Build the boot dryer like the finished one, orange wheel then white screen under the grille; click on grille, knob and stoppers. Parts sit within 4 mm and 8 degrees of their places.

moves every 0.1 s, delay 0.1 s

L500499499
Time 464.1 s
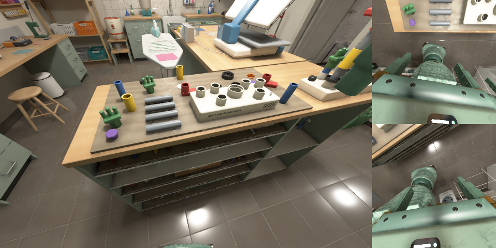C546 R560521285500600499600500503110e619500261 L477501300500600499600500503110e420477267

R500497499e500494495 L500496499
R500489497e500485490 L500489498e501489494
R500480496501500500500e499476487 L500481496501500500500e502480490
R500474497e498470485 L500474495e504475488
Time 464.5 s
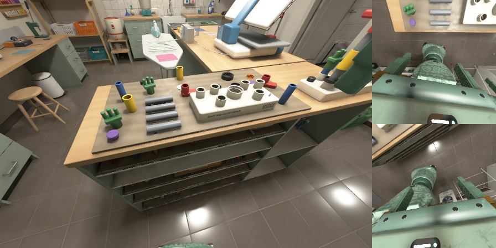C546 R560521286500600500600500504110e618499259 L477500301500600500600500503110e421476267

R499471498e496465483 L500467493502500499500e504472485
R499473500e495464482 L500466491503499499500e502472484
R499476500e496465482 L500468488503500500500e500473484
R500478500e495463479 L500470487502500501500e500474486
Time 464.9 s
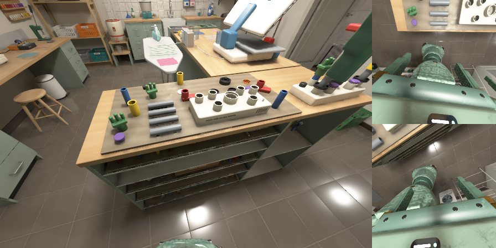C546 R559520291500600500600500504110e616494257 L477497303501600503600498504110e422474265

R500481501e495464480 L500474490502500501500e499477492
R499488502e497474487 L500483494e497484497
R499497502e499489495
R500501502499500500500
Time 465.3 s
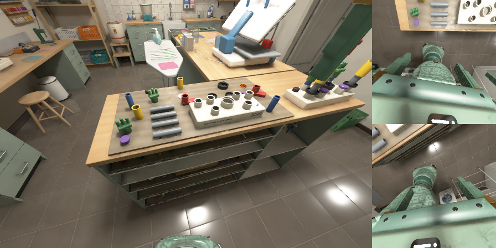C546 R559522295500600500600500504110e615491255 L477498303500600505600499504110e421475267

hold
hold
hold
B501499501
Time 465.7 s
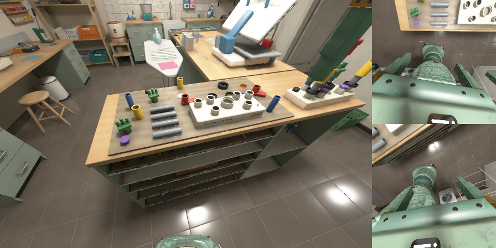C546 R559522295500600499600500504110e615491255 L477497303501600505600499504110e421475267

B503495503
B507489506
B512482509
B516476513
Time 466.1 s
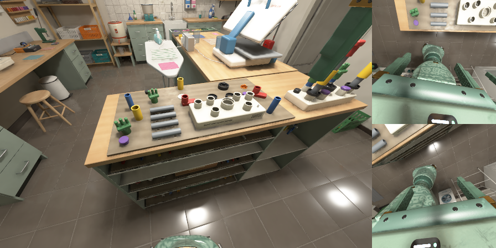C546 R559522295500600500600500504110e615491255 L477497303501600505600499504110e421475267

B520470516
B523466519
B526462521
B528460522
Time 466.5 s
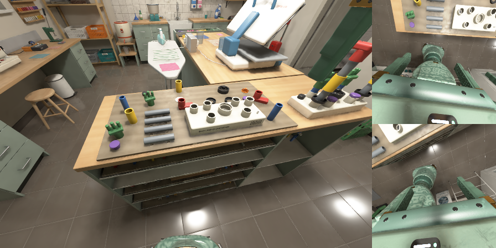C546 R559522295500600499600500504110e615491255 L477497303501600505600499504110e421475267

B529457523
B530456524
B530457524
B529458523
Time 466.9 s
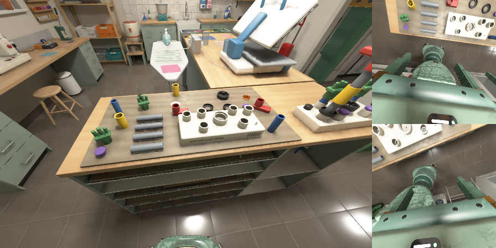C546 R559522295500600499600500504110e614491255 L477497303500600505600499504110e421475266

B527460522
B526462521
B523466518
B520471516
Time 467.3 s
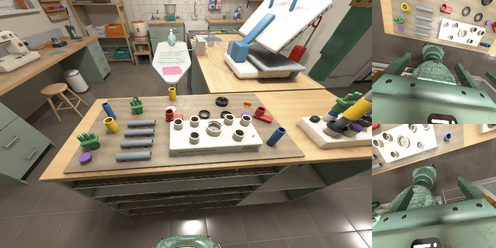C546 R559522295500600499600500504110e614490255 L477497303500600505600499504110e421475266

B515477513
B512483510
B507489506
hold
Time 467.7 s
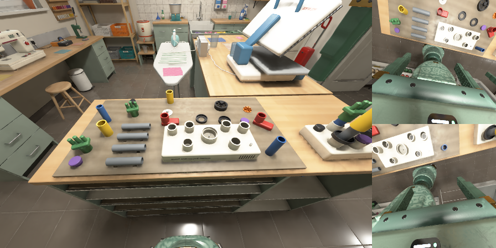C546 R559522295500600499600500504110e614491255 L477497303500600505600499504110e421475266

hold
hold
hold
hold
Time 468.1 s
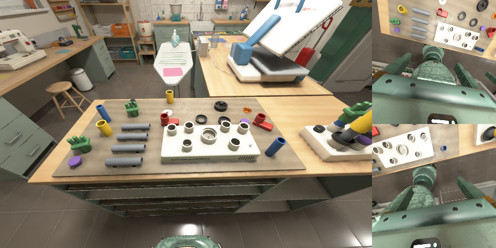C546 R559522295500600499600500504110e615491255 L477497303501600505600499504110e421475267

hold
hold
hold
R501506507500502500460e502506507 L500508505500498500460
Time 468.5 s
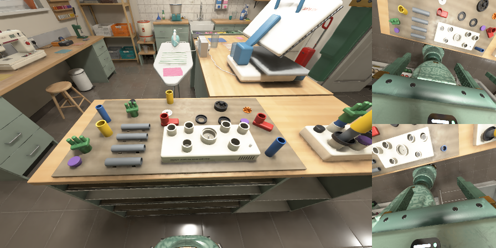C546 R559522295500600499600500504110e615491255 L477497303501600505600499504110e421475266

R504514516500504500460e504513516 L500517511500495500460
R506523527500507500460e506520523 L499528520500491500460
R507529534500510500465e504520524 L498536525500487500462
R508536540500513500500e502519522 L498544529499483499500
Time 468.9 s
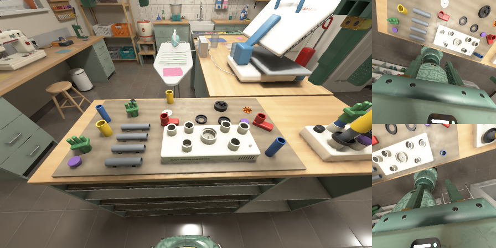C546 R561531305500600499600500494035e616497263 L476508310500600505599500516032e418480273

R510539544501516500500 L498548531499479499500
R510541546501518500500 L498550533500477499500
R510541547501519500500 L499551533500476499500
R510541547501520500500 L499551533500474499500
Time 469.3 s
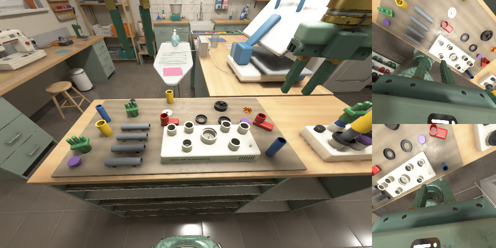C546 R566548323500600499595499470035e615504273 L476528324500600503589499546032e416491284

R510541547501521500500 L498551534500473500500
R511541547501521500500 L498550533500472500500
R511541547501521501500 L498551533500472499500
R510541547501521500500 L498550533500472499500
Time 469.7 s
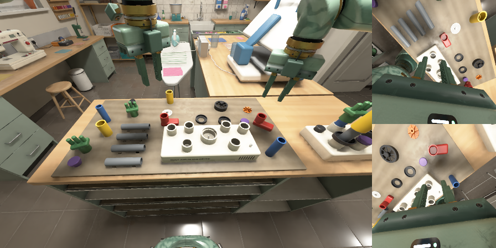C546 R570565343500600499582499443035e611512283 L475550338499600502564499577032e418504294

R510541548501520500500 L498551534500473499500
R510540548502518500500 L498550534500474499500
R510540547502517500500 L498550534500475499500
R509537543502515500500 L498550534501476500500
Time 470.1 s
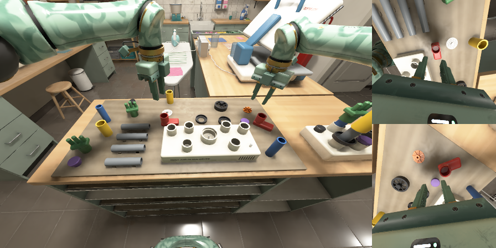C546 R575583362500600499564499423035e601522295 L474571352500600500530500595032e423518301

R508532538501512500500 L498549533501478500500
R506524529501508500500 L498545530501481500500
R504517521502505500500 L499538526501485500500
R502507511 L499529520501490500500
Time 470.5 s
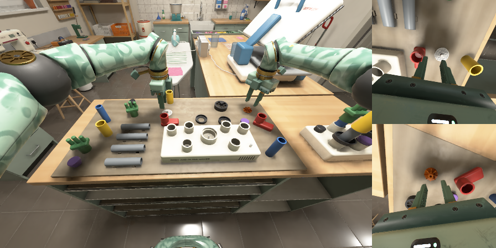C546 R577593373500600499554499416035e592530302 L474589364500600500505500600032e431528304

R500501504501501499500 L500520514501493500500
L500509507
L500502502
R500499499
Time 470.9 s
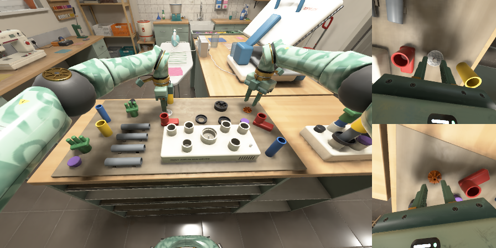C546 R577595376501600500553500415035e588532304 L474596369500600500496500600032e439536306

hold
hold
hold
L499498500
R500498499
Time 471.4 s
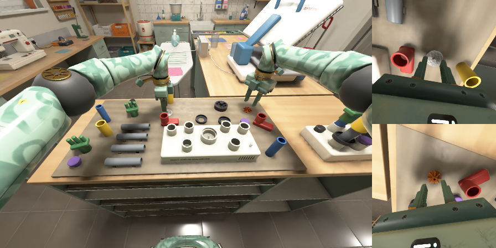C546 R577594375501600500553500415035e588532304 L474596369500600500497500600032e438536306

L500498500
hold
hold
hold
R502505500
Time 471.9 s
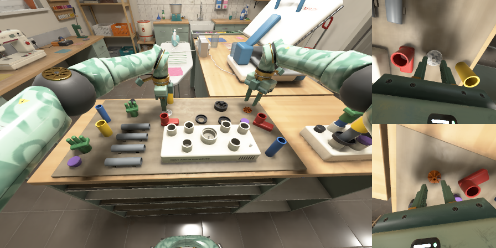C546 R577594375501600500553500415035e588532304 L474596369500600500497500600032e439536306

R504511499500500499500
R503516499
R502517500
R500515500
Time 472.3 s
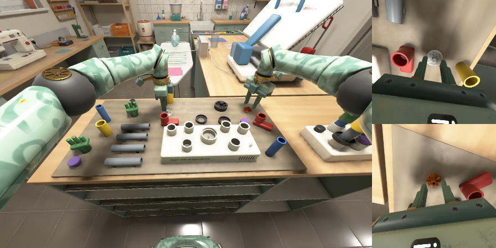C546 R579600375501600500553499415035e588535304 L474596369500600500497500600032e439536306

R500511499
R500505499500500500500
R500501499
hold
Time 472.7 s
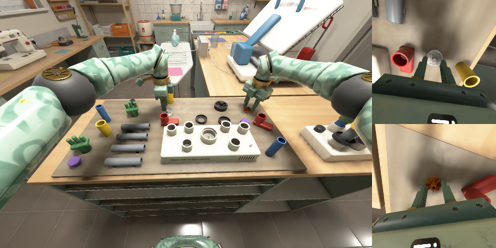C546 R579603375501600500553499415035e588537304 L474596369500600500497500600032e439536306

R499499499500500500475
hold
hold
hold
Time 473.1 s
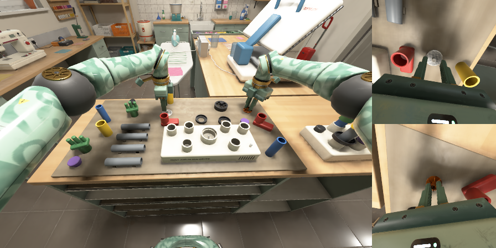C546 R579603375501600500553499415013e588537304 L474596369500600500497500600032e439536306

R500499500
hold
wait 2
R500489499
R499477498
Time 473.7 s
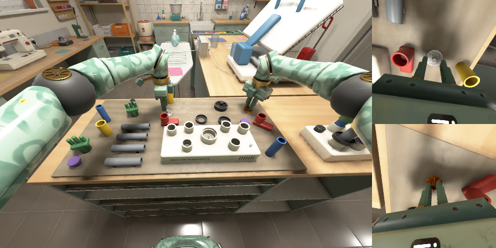C546 R579603375501600500553499415013e588536304 L474596369500600500497500600032e439536306

R496463495
R490456489
R480454480
R470458470
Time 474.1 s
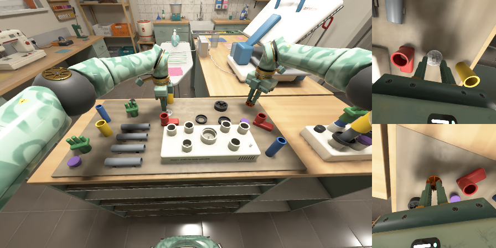C546 R576588373502600500553499415013e592525301 L474596369500600500497500600032e439536306

R461467462
R456478458499500501500
R453487456
R452493455
